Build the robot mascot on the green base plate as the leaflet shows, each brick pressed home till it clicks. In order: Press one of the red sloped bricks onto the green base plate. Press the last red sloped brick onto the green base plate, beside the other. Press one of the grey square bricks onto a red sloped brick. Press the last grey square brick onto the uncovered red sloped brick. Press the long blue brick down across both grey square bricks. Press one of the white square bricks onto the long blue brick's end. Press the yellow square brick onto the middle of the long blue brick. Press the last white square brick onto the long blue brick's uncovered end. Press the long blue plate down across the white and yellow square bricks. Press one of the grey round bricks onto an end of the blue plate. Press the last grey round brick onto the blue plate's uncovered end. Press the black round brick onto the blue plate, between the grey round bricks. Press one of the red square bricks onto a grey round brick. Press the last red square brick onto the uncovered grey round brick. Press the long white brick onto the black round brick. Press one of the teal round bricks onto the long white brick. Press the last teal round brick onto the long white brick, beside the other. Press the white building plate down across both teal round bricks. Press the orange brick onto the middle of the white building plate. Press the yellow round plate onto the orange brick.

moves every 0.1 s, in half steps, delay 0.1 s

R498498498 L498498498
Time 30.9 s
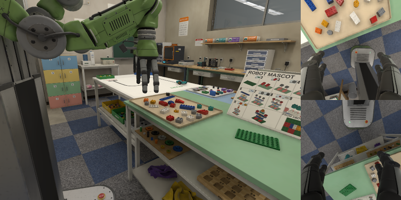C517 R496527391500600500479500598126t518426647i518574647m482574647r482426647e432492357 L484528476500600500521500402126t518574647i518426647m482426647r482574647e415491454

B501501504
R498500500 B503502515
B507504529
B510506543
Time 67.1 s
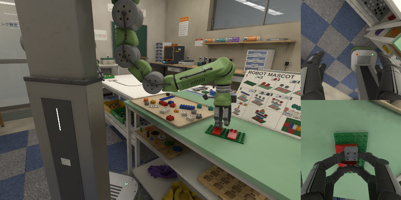C517 R584577417511599492558500582025t519481646i518522646m482504641r482494642e504534436 L393551547500600500596500473126t518574647i518426647m482426647r482574647e380515475

R499500504
R496504503
R496508499
R494514499
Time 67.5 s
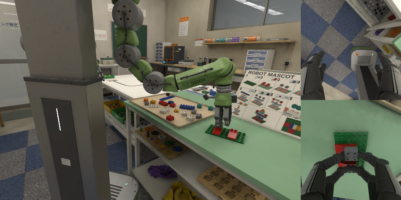C517 R585578418512599492558500582025t519481646i518522646m482504641r482494642e504534436 L393551547500600500596500473126t518574647i518426647m482426647r482574647e380514475

R494518499
R494522499500500502500
R494524499
hold
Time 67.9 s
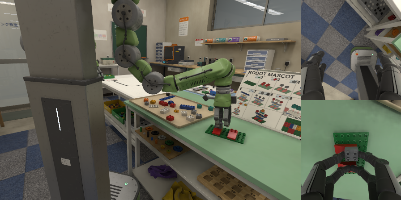C517 R585579417512599492558499582025t519482646i518522646m482504641r482494642e504535436 L392551547500600500596500473126t518574647i518426647m482426647r482574647e380515475

Rt500520492i500471488m500485492r500515492
R494512499t500507498i500489498m500495498r500505498
R496504499t500499500i500500501m500501500r500499500
R498500500498498500500t500498500i500501500r500499500
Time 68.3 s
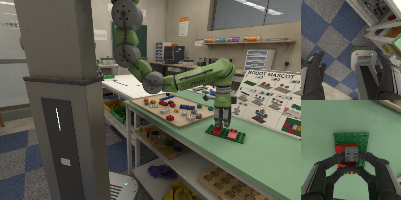C517 R584579417512599493558499582026t519482646i518523646m482505642r482494642e504535436 L392551547500600500596500473126t518574647i518426647m482426647r482574647e380515475

R498496500t500498500m500501500r500499500
R498494498t500498500i500501500m500502500r500498500
Rt500495500i500504500m500508501r500492501
Rt500491500i500508500m500517503r500484503
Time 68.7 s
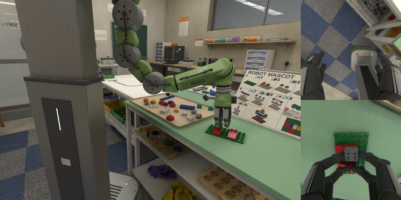C517 R584579417511599492557500582031t519478646i518526647m482507642r482491642e504534436 L393551547500600500596500473126t518574647i518426647m482426647r482574647e380514475

Rt500494501i500506500m500518504r500484504
Rt500497500i500502500m500514503r500488503
R500496500i500498500m500508502r500493501
R498480502m500504501
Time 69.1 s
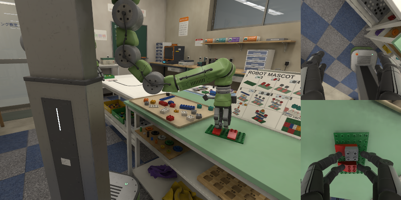C517 R584578417511599492557500582044t519471647i518531647m482524646r482475646e504534436 L393551547500600500596500473126t518574647i518426647m482426647r482574647e380514475

R496464511r500498500
R487460535500494500500
R480468563500484500500m500501500
R473482589500476500500
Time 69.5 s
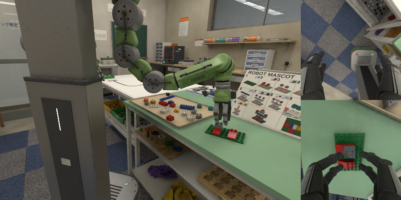C517 R584573421512599492556500583042t519471646i518529647m482528647r482472646e503533437 L393551547500600500596500473126t518574647i518426647m482426647r482574647e380514475

R470492604500472500500
R468498603500472502500
R472500592502476502500
R475502579502480500500
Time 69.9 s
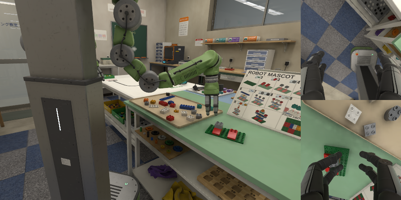C517 R578570441513599493540501592042t519471646i518529647m482529647r482472646e497534443 L393551547500600500596500473126t518574647i518426647m482426647r482574647e380515475

R481502565502482500500
R485502548502486502500
R491500535
R493500518500498500500
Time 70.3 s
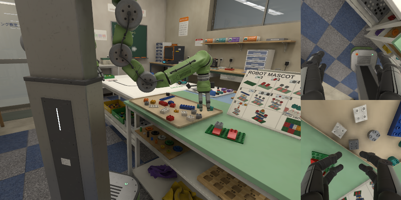C517 R574571455514599496527500596042t519471646i518529647m482529647r482472646e494535445 L393551547500600500596500473126t518574647i518426647m482426647r482574647e380514475

hold
hold
hold
hold
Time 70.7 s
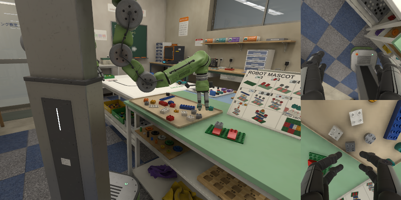C517 R573571458514599496526500596042t519471646i518529647m482529647r482472646e493535446 L393551547500600500596500473126t518574647i518426647m482426647r482574647e380514475

hold
hold
R500498498
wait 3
R496524499502494500500
R494546499502488500500
R494552499
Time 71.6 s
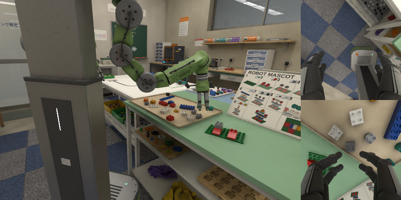C517 R573573458514599496525500597042t519471646i518529647m482529647r482472646e493536446 L393551547500600500596500473126t518574647i518426647m482426647r482574647e380514475

R498542498t500502500i500497500m500497500r500502500
R498530498t500507500i500495500m500495500r500504500
R498520498t500510500i500495500m500495500r500504500
Rt500504500i500495500m500495500r500504500
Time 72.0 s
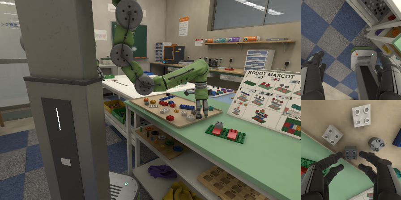C517 R572582458513599497521500598037t519474646i518527647m482526647r482473646e491539445 L393551547500600500596500473126t518574647i518426647m482426647r482574647e380515475

R498504498t500504500i500495500m500495500r500504500
Rt500499500i500499500m500496500r500504500
Rm500497500r500504500
Rt500508498i500486496m500489496r500510497
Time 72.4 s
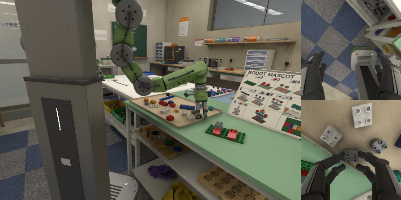C517 R572584458514599497521500598030t519478646i518524647m482520647r482479646e490539445 L393551547500600500596500473126t518574647i518426647m482426647r482574647e380515475

Rt500517494i500475490m500478491r500521492
R500496500t500523491i500467485m500472486r500527487
R498480500t500524489i500466483m500478488r500524487
R499462496t500526488i500463482m500483490r500519489
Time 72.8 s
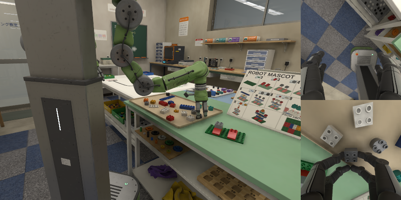C517 R572584458514599497522500598026t519480646i518522646m482504640r482493641e490539445 L393551547500600500596500473126t518574647i518426647m482426647r482574647e380515475

R505444483500504500500m500483491r500519490
R515436462500510500500
R528446429500518500500
R541462400500524500500
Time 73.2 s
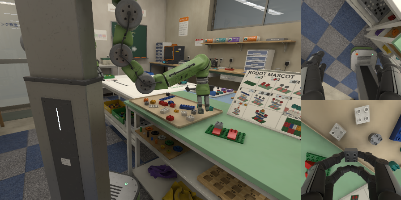C517 R575572452514599497526499597025t519481646i518522646m482504640r482493641e495535444 L393551547500600500596500473126t518574647i518426647m482426647r482574647e380515475

R550478386500528502500
R556488384498528500500
R557496392498526500500
R555500403498524500500
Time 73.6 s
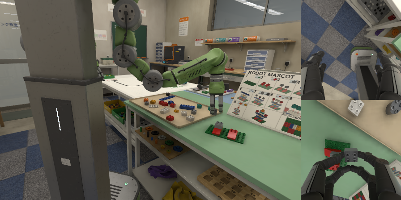C517 R586568429512599494544499590025t519481646i518522646m482504640r482493642e507531438 L393551547500600500596500473126t518574647i518426647m482426647r482574647e380514475

R546502417500522498500
R537504431500518498500
R526504448498510498500
R517502464498504498500
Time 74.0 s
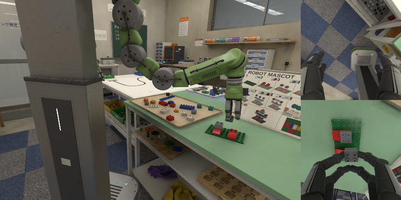C517 R595569412511599493557500582025t519481646i518522646m482504640r482493642e517528432 L393551547500600500596500473126t518574647i518426647m482426647r482574647e380514475

R509500482
hold
hold
hold
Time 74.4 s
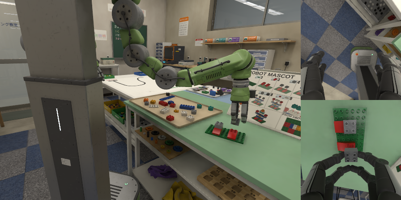C517 R597569409511599492557500582025t519481646i518522646m482504640r482493642e518527431 L393551547500600500596500473126t518574647i518426647m482426647r482574647e380515475

R498498498
R498502498
R498518498500502498500
R497534496
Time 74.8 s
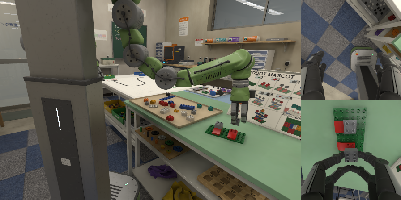C517 R597570409511599492557500582025t519481646i518522646m482504640r482493642e518528431 L393551547500600500596500473126t518574647i518426647m482426647r482574647e380515475

R496536499
R498528498
R500516500
R502506500500500500500
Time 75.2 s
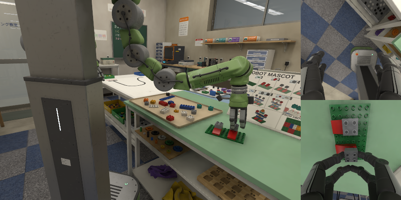C517 R597577409512599492558500581025t519481646i518522646m482504640r482493642e516530432 L393551547500600500596500473126t518574647i518426647m482426647r482574647e380515475

R498502502
R495500503
R492500502
R493500497
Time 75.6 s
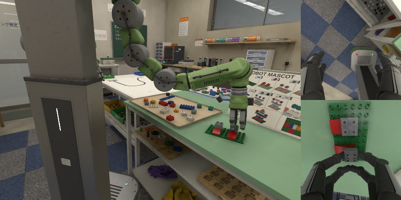C517 R597578409512599492558500581025t519481646i518522646m482504640r482493642e516530432 L393551547500600500596500473126t518574647i518426647m482426647r482574647e380515475

R495500495
R499500494
R503500495
R504500499
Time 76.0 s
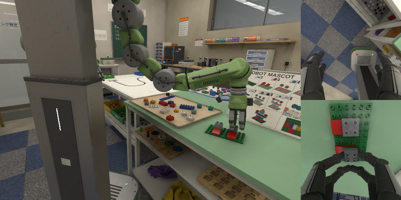C517 R597578408512599492558500581025t519481646i518522646m482504640r482493642e516530431 L393551547500600500596500473126t518574647i518426647m482426647r482574647e380515475

R501500504
R499500504
R496504503
R496508499
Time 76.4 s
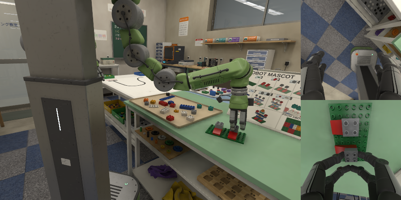C517 R597578409512599492558500581025t519481646i518521646m482504640r482493642e516530432 L393551547500600500596500473126t518574647i518426647m482426647r482574647e380515475

R496514499
R496518499500500502500
R496522499
R496524499
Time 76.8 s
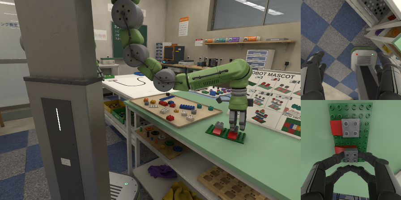C517 R597579409511599492558500582025t518481646i518522646m482504640r482493642e517530432 L392551547500600500596500473126t518574647i518426647m482426647r482574647e380515475

R494524499
R494522499t500519492i500471488m500487493r500515492
R496514499t500506498i500489497m500495498r500505498
R496504501t500499500i500499500m500501500r500499500
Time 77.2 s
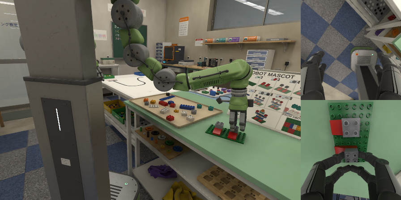C517 R597579409511599492558500582026t518481645i518523646m482504641r482493642e517530431 L392551547500600500596500473126t518574647i518426647m482426647r482574647e380515475

R496498501t500498500i500501500m500501500r500499500
R498496500498500498500t500498500i500501500m500502500r500499500
R498494498t500498500i500501500m500502500r500498500
R498494498500500498500t500495500i500505500m500508501r500492501
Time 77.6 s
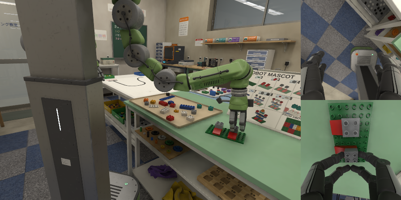C517 R597579409511599492558500582031t518478646i518525646m482506641r482491642e516530432 L393551547500600500596500473126t518574647i518426647m482426647r482574647e380515475

Rt500492501i500507500m500517504r500485503
Rt500494500i500505500m500518504r500485503
Rt500498500i500501500m500514503r500488502
R498496500m500508502r500493501
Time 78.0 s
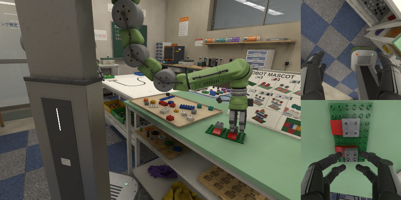C517 R597579409512599492558500582043t518471646i518530646m482524645r482475645e516530432 L393551547500600500596500473126t518574647i518426647m482426647r482574647e380514475

R495478505m500505501r500496501
R491460516t500500501i500499500m500503501
R481458545500498502500
R467470576503494504500
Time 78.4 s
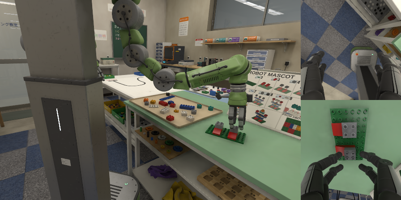C517 R596573411512599492558500582042t518471647i518529646m482528646r482472646e516530432 L393551547500600500596500473126t518574647i518426647m482426647r482574647e380514475

R456484603503492505500
R451494618503492505500
R450500625503492505500
R448502625506490507500
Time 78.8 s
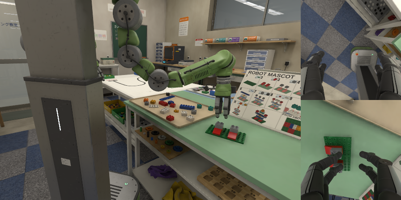C517 R586570437509599494553500585042t518471647i518529646m482529646r482472646e507532441 L393551547500600500596500473126t518574647i518426647m482426647r482574647e380515475

R448502625506490507500
R448502625504490507500
R448504625504490507500
R448502625506492507500
